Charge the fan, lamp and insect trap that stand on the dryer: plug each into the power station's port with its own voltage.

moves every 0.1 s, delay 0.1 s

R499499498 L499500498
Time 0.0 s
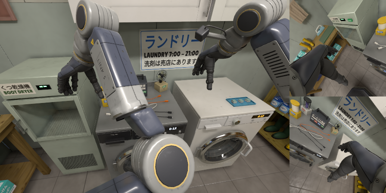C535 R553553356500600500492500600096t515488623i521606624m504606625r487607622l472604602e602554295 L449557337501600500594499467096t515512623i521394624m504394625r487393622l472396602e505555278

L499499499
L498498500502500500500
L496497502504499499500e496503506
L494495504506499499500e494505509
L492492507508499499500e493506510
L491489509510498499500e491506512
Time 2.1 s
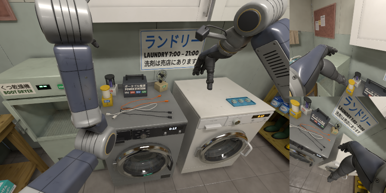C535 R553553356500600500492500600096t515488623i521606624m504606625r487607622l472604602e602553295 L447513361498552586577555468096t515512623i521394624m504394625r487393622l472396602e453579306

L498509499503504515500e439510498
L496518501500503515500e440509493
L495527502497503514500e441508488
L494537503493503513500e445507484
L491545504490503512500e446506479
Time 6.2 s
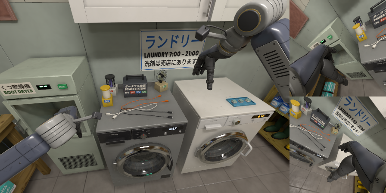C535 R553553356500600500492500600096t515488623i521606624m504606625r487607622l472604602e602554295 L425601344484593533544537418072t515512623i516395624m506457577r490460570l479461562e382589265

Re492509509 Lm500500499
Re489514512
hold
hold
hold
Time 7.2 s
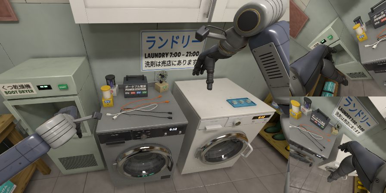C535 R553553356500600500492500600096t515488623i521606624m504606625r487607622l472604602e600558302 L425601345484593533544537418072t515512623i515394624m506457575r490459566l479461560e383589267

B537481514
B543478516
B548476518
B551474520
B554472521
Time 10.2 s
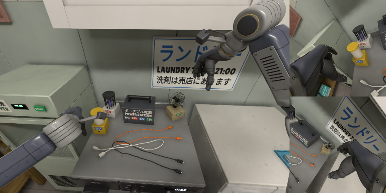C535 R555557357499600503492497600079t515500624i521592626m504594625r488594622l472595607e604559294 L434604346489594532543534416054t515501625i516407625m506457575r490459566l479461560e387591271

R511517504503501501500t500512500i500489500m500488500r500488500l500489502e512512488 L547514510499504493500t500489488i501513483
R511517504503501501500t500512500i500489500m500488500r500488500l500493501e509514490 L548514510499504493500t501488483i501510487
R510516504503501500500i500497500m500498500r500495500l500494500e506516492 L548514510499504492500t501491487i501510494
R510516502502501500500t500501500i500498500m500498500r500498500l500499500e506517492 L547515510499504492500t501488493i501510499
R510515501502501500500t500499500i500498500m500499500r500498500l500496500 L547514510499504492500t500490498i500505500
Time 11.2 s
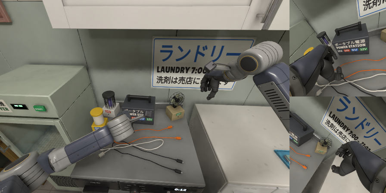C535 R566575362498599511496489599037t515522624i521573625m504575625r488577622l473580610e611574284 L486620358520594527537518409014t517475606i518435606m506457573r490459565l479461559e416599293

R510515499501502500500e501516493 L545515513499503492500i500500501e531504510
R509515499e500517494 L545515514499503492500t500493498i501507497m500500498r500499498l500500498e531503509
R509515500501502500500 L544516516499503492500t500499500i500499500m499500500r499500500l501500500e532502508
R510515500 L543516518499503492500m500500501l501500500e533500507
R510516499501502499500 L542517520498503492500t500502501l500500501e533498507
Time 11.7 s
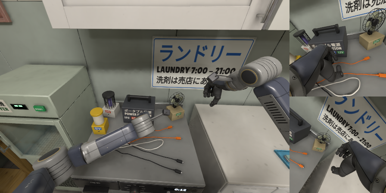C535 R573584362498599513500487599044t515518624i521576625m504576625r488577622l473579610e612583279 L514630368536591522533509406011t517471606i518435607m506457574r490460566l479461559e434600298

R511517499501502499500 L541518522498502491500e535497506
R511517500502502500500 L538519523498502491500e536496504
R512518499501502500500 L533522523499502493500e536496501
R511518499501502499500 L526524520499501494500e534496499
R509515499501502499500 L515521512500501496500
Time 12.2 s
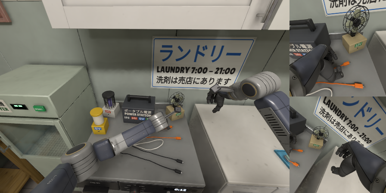C535 R579593363499599514503486599044t515518624i521576625m504576625r488577622l473579610e613590273 L533640379548586516530501405012t517472606i518434608m506457575r490460566l478461560e453598300

R505510499 L505515506
R501503499 L499508502500500499500
R500500499
hold
hold
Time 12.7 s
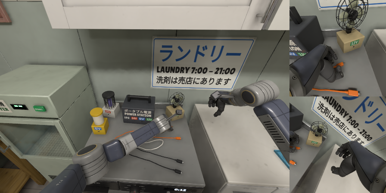C535 R581597363500599515504485599044t515518624i521576625m504576625r488577622l473579610e613592271 L537646382551585515530500405012t517472606i518434608m506457575r490460566l478461560e456598299

hold
hold
R498498498
hold
R498498498 L498499498
hold
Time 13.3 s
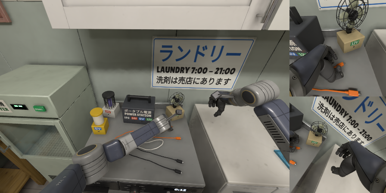C535 R581597363500599515504485599044t515518624i521576625m504576625r488577622l473579610e613592271 L536646381550585516530500405012t517472606i518434608m506457575r490460566l478461560e456598299

hold
hold
L501504500500499500500
L501509501500498500500
L501512500
L500513500501499500500
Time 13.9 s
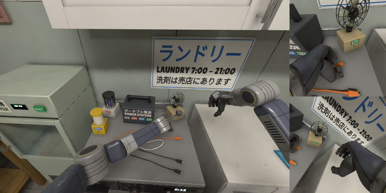C535 R581597363500599515504485599044t515518624i521576625m504576625r488577622l473579610e613592271 L537650382550585516532500405012t517472606i518434608m506457575r490460566l478461560e458599298

L500511499
L499508498
L498504498
hold
Lt499501501r501500500
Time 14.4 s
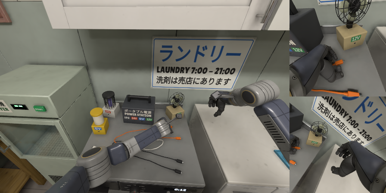C535 R581597363500599515504485599044t515518624i521576625m504576625r488577622l473579610e613592272 L537653382550585517532501405012t518472606i518434607m506457575r490460566l478461560e459600298

hold
Lt499497501i500504501
L499502499t499496501
L499501499i500505500
Lt499497500i500505500
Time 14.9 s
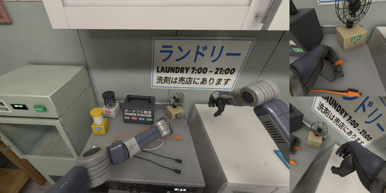C535 R581597363500599515504485599044t515518624i521576625m504576625r488577622l473579610e613592272 L537653383550585517532501405008t518469606i518437608m506457575r490460566l479461560e460600298

Li501505500
Lt500498500i501505500
Lt500497500i501505500
L498501498t500501500i500501500
Lt500494497i501507496m500500498r500500499l500500499
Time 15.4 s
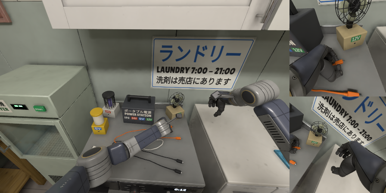C535 R581597363500599515504485599044t515518624i521576625m504576625r488577622l473579610e613592272 L537653382550585517532500405002t518467607i519443608m506457575r491460566l479461560e459600298

Lt501486493i502513492m500500497r500500497l500500497
Lt502481490i504517489m500500497l501500497
Li503517489m500500497r500500497
Li502518488m500500497r500500497l501499498
Lt502482489m500500497l500500498
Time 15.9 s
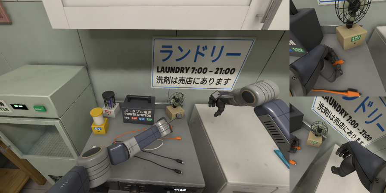C535 R581597363500599515504485599044t515518624i521576625m504576625r488577622l473579610e613592271 L537653382550585517532500405001t518466606i518443608m507456571r491460563l479461557e459600298

Lm500500497r499500497l500500498
R498499500t500496500i500504500m500504500r500504500l500504500 L498500499m500500497r499500497l500500498
R493499502 L498496499
R486499506 L498491497499499500500m500500497r500499497l500499498
R473499512 L496485493499497500500t501486492i503515491m500500497l500499498
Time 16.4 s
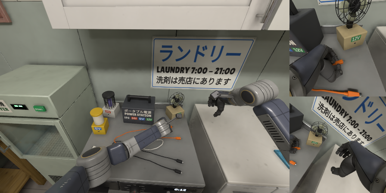C535 R579597364500599515504485599050t515514624i521579625m504580625r488580622l472583610e612592274 L537652382550585517532500405001t518466606i519443608m507456566r490460559l479460553e458600298

R461499517 L492482488500494499500t500490495i502511494r500499498l500499498
R454499521 L488485482500490499500t500492496i502509495m500499498r500499498e486503501
R452499522e479488535 L485490478499487500500t500491495i502510494l500499499
R451499522500499501500e477488534 L483493475499486500500t501489494i501512492m500499499r500498499
R451499522e473489533 L482496472499485500500t502487493i502514491
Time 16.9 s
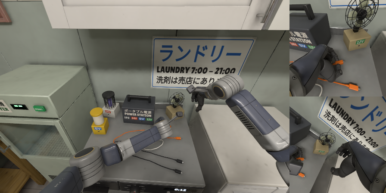C535 R558597374500599515504485599051t515514624i521580625m504580625r488581622l472583610e602587291 L532645374547585524548499412002t517466606i520443609m507455563r490458556l478458551e451602297

R451499522e469490532 L480498471498484499500t502486492i501515490
R451499522e467489530 L480500470498483499500t503484491i499516489
R451500522e464490528 L479501469499482500500t503482489i503518487
R451499522e462488526 L479501468499482501500
R452499521 L479501467499482501500
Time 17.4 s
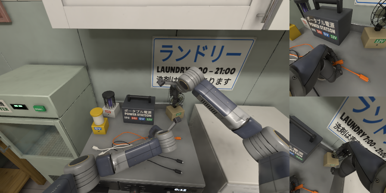C535 R531597387499599514503486599051t515514624i521580625m504580625r488581622l472583610e583580307 L521644359538585536572497431002t518466607i518443609m507455563r490457555l478458551e448609293

R452500520 L480501467499482501500
R453500519 L481501468499482502500
R454501519 L483501471499482503500
R455501519502501500500 L487503484499485504500
R458502518e455487507 L492505499498488503500
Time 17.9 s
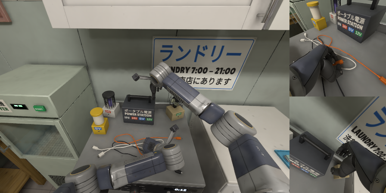C535 R506598399499599514504486599051t515514624i521580625m504580625r488581622l472583610e559574316 L510645344522586545591498458002t518466607i518443609m507455563r490457555l478458551e451614289

R466502514e462487504 L497504511499493502500t502483490i504516489
R476502511 L501502517t501488493i503512492
R482504508 L502501518t500492496i502509495m500499499e505490507
R484506506 L502499517
R488508504 L501499515
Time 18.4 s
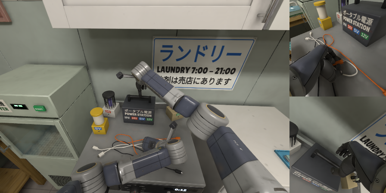C535 R491600406500599515504485599051t515514624i521580625m504580625r488581622l472583610e543570316 L509647351516587546594500466002t519466607i518443609m507455562r490457555l478458551e455610292

R492509502 L501499512m500500501
R496506500500500499500 L501499506
hold
L500499499
hold
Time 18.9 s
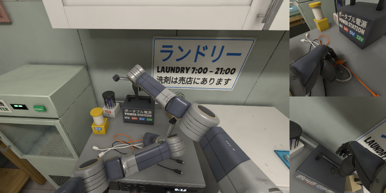C535 R488603407500599515504485599051t515514624i521580625m504580625r488581622l472583610e540570316 L510647355516587546594500466002t518466607i519443609m506454563r490457555l478458551e457608293

hold
hold
L500500499
R501500498
L500500499
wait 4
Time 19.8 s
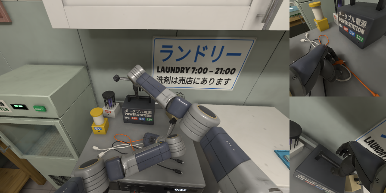C535 R488603407500599515504485599051t515514624i521580625m504580625r488581622l472583610e540570316 L510647355516587546594500466002t518466607i519443609m506454563r490457555l478458551e457608293

hold
R499504498
R499510498
R499516498
R500519498
R500518498
R500513499
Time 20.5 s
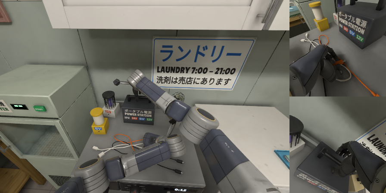C535 R488611407500599515504485599051t515514624i521580625m504580625r488581622l472583610e541575315 L510647355516587546594500466002t518466607i519443609m506454563r490457555l478458551e457608293

R500506499
hold
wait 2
R500499498t500506500i500495500m500495500r500495500l500496500
hold
Ri500495500r500495500
